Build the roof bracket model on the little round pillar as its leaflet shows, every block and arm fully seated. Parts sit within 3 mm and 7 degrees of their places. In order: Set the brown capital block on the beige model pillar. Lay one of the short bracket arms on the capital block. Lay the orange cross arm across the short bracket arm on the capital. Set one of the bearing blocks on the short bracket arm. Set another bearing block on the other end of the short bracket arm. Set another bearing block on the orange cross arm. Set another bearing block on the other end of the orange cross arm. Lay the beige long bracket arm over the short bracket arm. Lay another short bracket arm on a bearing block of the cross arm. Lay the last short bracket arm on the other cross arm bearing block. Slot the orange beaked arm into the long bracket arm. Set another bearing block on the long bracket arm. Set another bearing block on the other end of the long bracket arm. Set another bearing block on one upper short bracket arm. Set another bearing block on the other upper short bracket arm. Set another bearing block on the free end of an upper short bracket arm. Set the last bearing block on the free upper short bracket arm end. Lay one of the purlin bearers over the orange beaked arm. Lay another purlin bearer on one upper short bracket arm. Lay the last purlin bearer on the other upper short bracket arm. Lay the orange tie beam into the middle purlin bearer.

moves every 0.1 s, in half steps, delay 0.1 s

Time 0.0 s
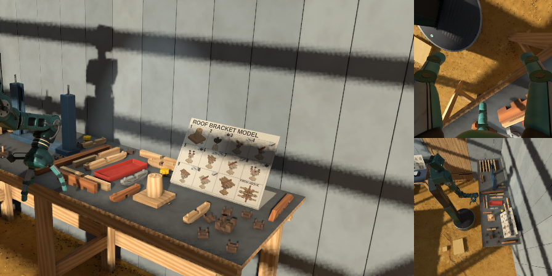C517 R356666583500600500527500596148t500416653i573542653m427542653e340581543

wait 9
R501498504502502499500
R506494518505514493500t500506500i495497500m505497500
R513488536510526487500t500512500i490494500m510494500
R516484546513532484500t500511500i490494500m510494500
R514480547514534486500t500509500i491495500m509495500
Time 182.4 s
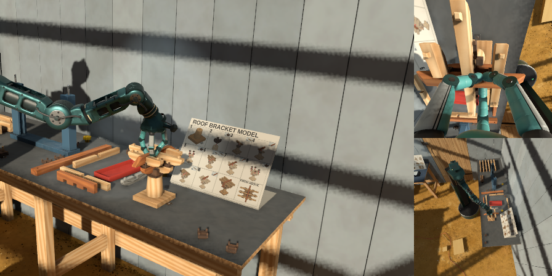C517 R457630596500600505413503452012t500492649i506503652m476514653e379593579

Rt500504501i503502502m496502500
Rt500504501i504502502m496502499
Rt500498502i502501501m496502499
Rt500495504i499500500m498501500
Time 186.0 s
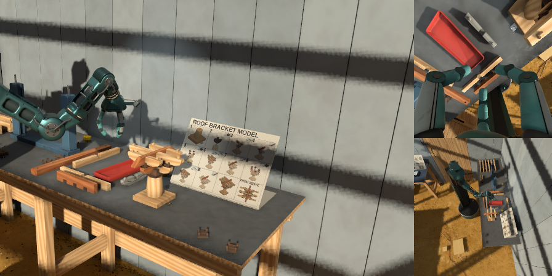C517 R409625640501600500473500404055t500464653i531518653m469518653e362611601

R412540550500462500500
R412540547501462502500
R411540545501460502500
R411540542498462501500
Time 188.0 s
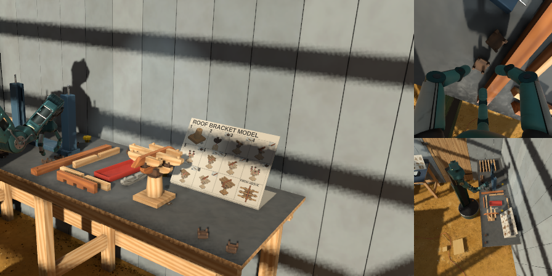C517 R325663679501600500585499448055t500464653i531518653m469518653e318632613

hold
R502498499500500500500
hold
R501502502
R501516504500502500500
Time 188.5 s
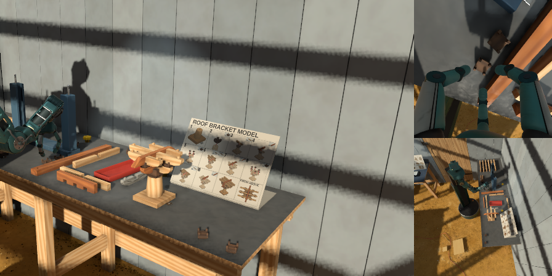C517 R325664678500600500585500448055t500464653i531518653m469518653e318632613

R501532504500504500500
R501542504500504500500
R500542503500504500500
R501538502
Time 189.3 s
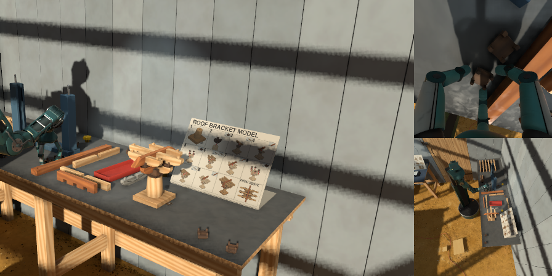C517 R325676680500600500584500445055t500464653i531518653m469518653e316633610

hold
Rt500504500i497498500m503498500
Rt500506500i495497500m505497500
Rt500506500
Rt500506500i495497500m505497500
Rt500506500i495497500m505497500
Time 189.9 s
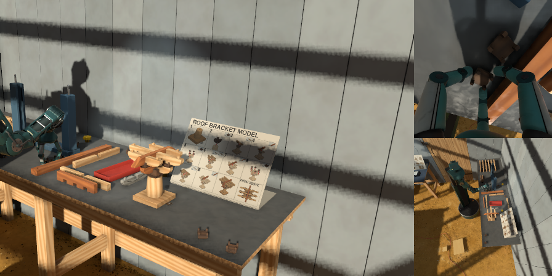C517 R325676680500600500584500445045t500469653i527515653m473516653e316633610

Rt500506500i495497500m505497500
Ri499500500m501500500
Rt500504498i495497498m505497498
Rt500504497i492496496m508496496
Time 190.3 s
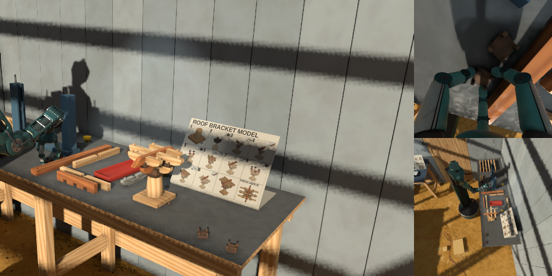C517 R325676680500600500584500445037t500475653i524514653m476514653e316633610

Rt500503498
hold
Ri494497498m506497498
R500496500i494497498m507497498
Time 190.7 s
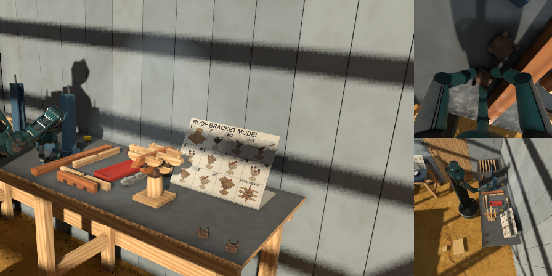C517 R325676680500600500584500445034t500477651i523513652m476514652e316633610

R500472500i494497498m507497498
R500448500t500501500i493497498m507497498
R500434500i493497498m507497498
R500436500i493498498m508497498
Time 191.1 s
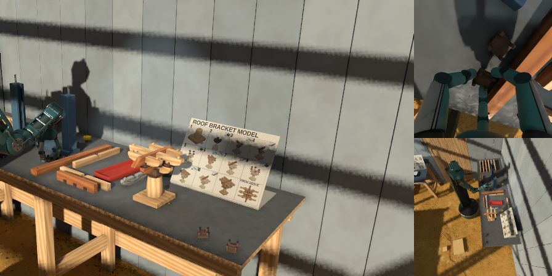C517 R325671680500600500584500445034t500477652i523513652m476514652e317633611

R500458500i493498497m508497497
Ri493498497m508497497
Ri493498497m508498497
Ri493498498m507498497
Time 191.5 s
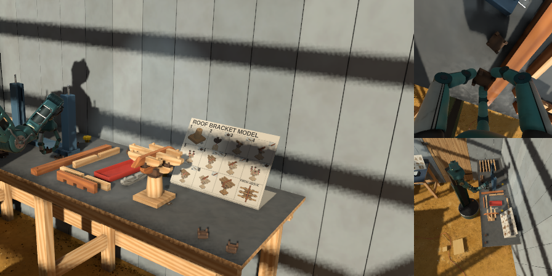C517 R325662679500600500584500445034t500477652i523513652m476514652e318631614

R506498498500502500500i493499498m507498497
R534490485500512500500i493499498m508498497
R567482472501524502500i493498498m508498498
R591478464501532502500i492498498m508498498
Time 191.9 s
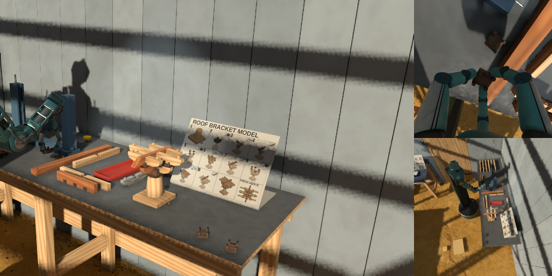C517 R327661679500600500582500443034t500477652i523513652m476514652e319631613

R599476460500534500500i492498498m508498498
R601474461499536498500i493499498m508498498
R600472459500536500500i493499498m508498498
R599470457500536500500i493499498m508498498
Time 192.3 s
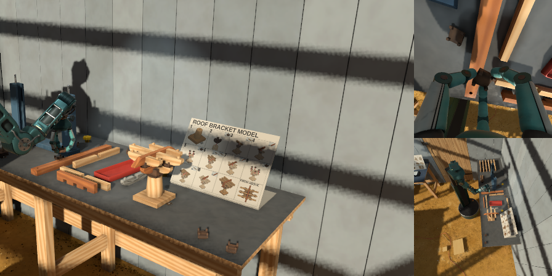C517 R347656671500600500566501425034t500477652i523513652m476514652e327631609

R598470456500538500500t500501500i493499498m508498498
R596466454499538498500i493499498m508498497
R594464451499538498500i493499498m508498497
R587462449499538498500i493499498m508498497
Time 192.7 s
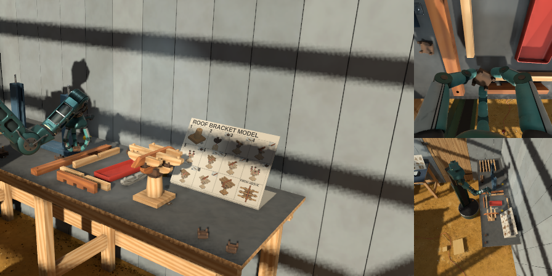C517 R367650662499600501544501410035t500477652i523513652m476514652e336629606

R583460450500538500500i493499498m508498498
R580456450500538500500i493499498m508498498
R577454449499538498500i492499497m508498497
R576454448499538498500i492499497m508498497
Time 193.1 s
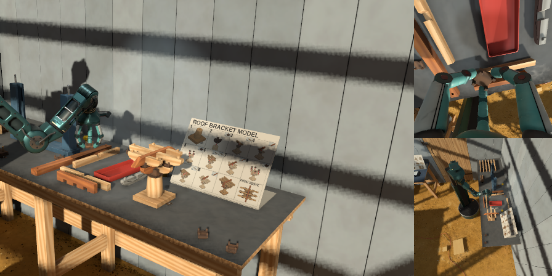C517 R384642651499600501519501402034t500477652i523513652m476514652e345625603

R579454445499538498500i493499497m508498497
R581452444500538500500i493499498m508498497
R579452442500540500500i493499498m508498497
R579450442499538498500i493499498m508498497
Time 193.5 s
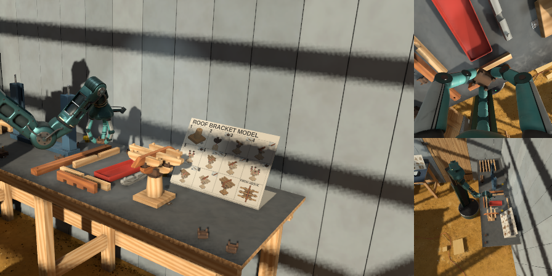C517 R400632640500600501492501400034t500477652i523513652m476514652e355619599

R581452444499538498500i493499498m508498498
R586454447499536498500i493499498m508499498
R591460451500536500500i492499498m508499498
R596468454499534498500i492499498m508498498
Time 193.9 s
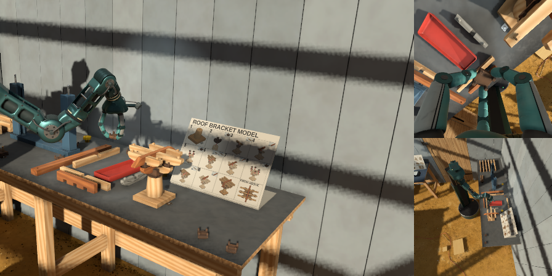C517 R417623629500600501465500406034t500477652i523513652m476514652e365610595

R593478460499530498500i492499498m508499498
R566502471499520498500i493499498m508499498
R536524484500512497500i493499498m508498498
R513526494i492499498m508498498
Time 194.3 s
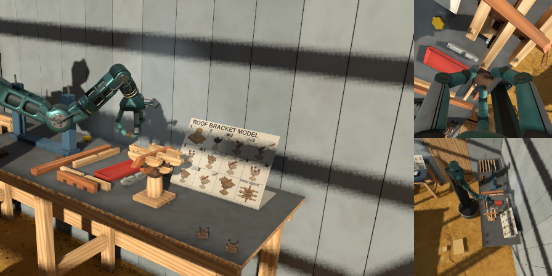C517 R434618620499600500447500415035t500477652i523513652m476514652e374600591

Ri492499498m509498497
Ri492499498m508498497
Ri493499498m508498497
Ri492499498m508499498
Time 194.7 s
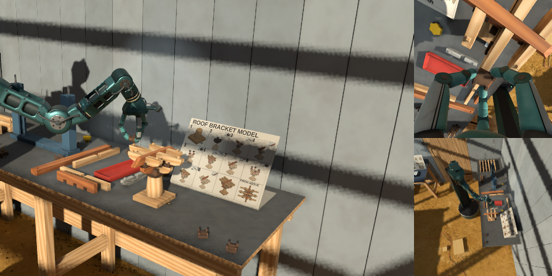C517 R436622620500600500445500417034t500477652i523513652m477513652e373601590

Ri492499498m508499498
R498500501i492499498m508499498
Rt500500499i492499497m508499497
Ri492499497m508499497
Ri492499498m508499498
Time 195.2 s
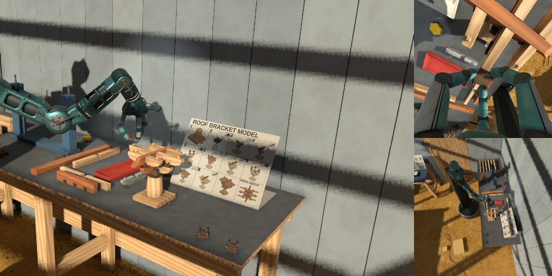C517 R436622620501600500445501417034t500477652i523513652m476514652e373601590

Rt500503499
hold
R500504500
R499508498500498503500
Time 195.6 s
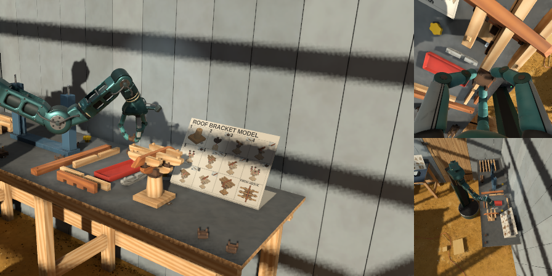C517 R436622620501600500445500417034t500478651i523513652m476514652e373601591

R499512498
R500512500
R500512500
R500510500
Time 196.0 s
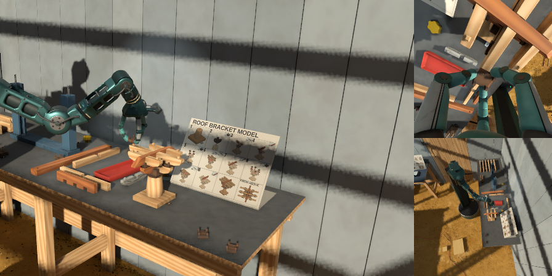C517 R436624620499600500446500416034t500478651i522513652m476514652e373602590

R499506498
R498504497500498500500
R498504497500496500500
hold
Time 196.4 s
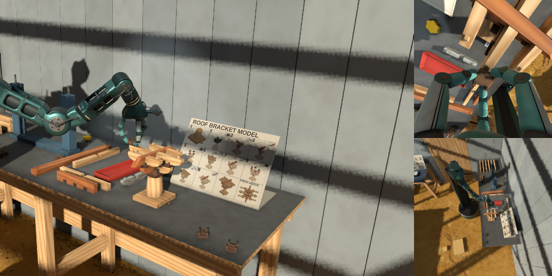C517 R435625619499600500446500416033t500478651i522513652m476514652e372603590

R500502497500498500500
Rt500501500
Ri494497498
hold
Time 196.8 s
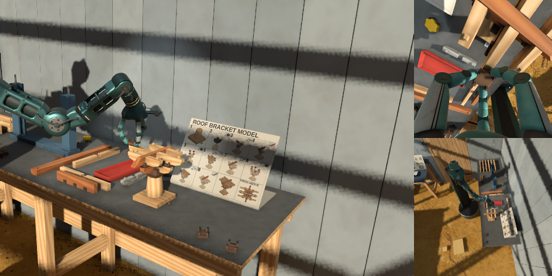C517 R435626619499600500448500415034t500478651i522513652m476514653e372603590

Ri494497497m507497497
Rt500501500i497499499m504498499
Rt500500499i499500500m500500501
R500500500t500499500i501500500m499501500
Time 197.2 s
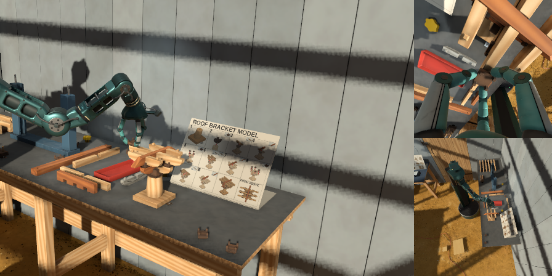C517 R435626619499600500448500415034t500478651i523513652m476514652e372603590

Rt500498500i501501500m499501500
Rt500497500i502501500m498501499
Rt500496501i502501500m498501500
Rt500490501i507504500m493504500
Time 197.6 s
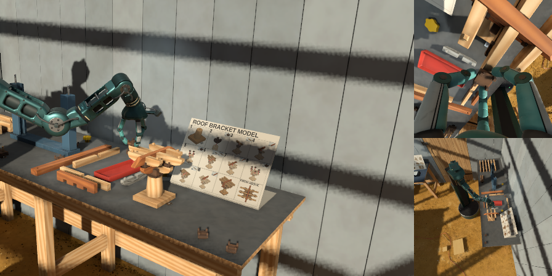C517 R435626619499600500448500415038t500476651i525514653m474515653e372603590

Rt500490501m495503500
hold
hold
hold
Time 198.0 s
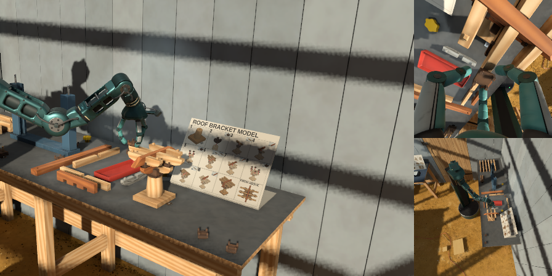C517 R435626619499600500448500415054t500465652i531518653m469518653e372603590

hold
R500484500
R500456500
R500434500
R498428501
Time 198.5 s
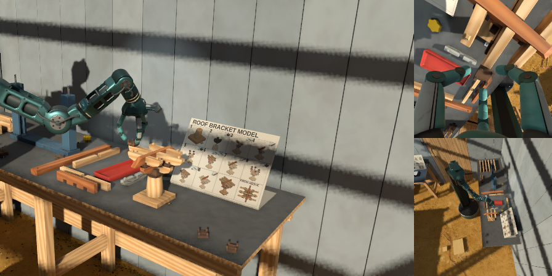C517 R435620619499600500448500415055t500465652i531518653m469518653e373601590

R498442501
R500468500
hold
hold
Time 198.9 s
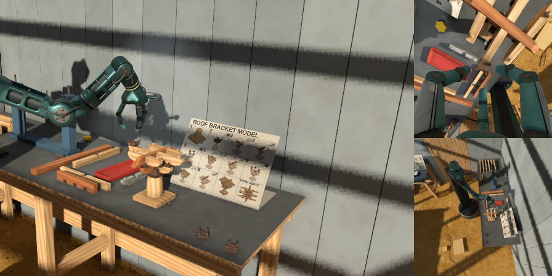C517 R435611619499600500448500415055t500465652i531518653m469518653e377595591

hold
hold
R511498494493488491500
R523496487485478481500
R532494485481472476500
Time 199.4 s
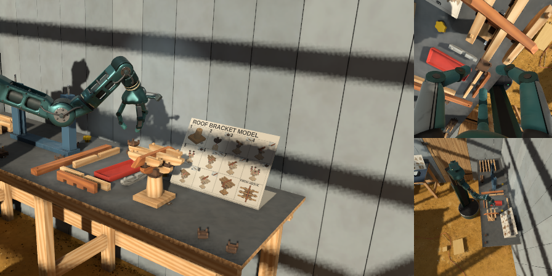C517 R436611618501600498450499414055t500465652i531518653m469518653e377594591

R532492485481472476500
R531490488481470476500
R530486489481470476500
R531486491481472479500
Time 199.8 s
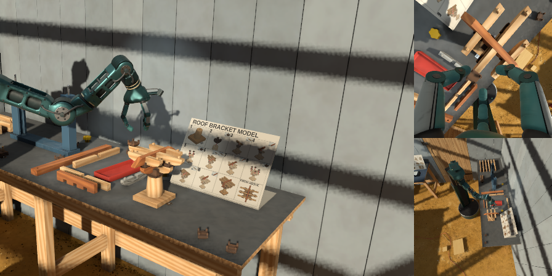C517 R443609615519597487468494406055t500465652i531518653m469518653e377594592

R531484494481472479500
R531484494480470478500
R529482495480470478500
R529480498481472479500
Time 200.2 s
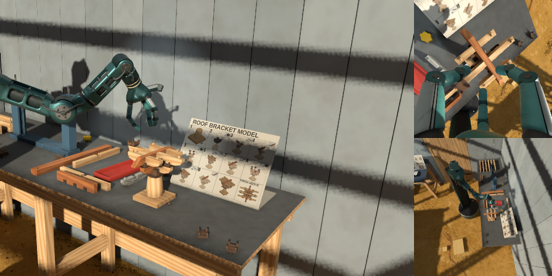C517 R450606613537591480486484402055t500465652i531518653m469518653e377593593

R530478499481472479500
R528478500481470479500
R527478502481470479500
R525476506479470481500
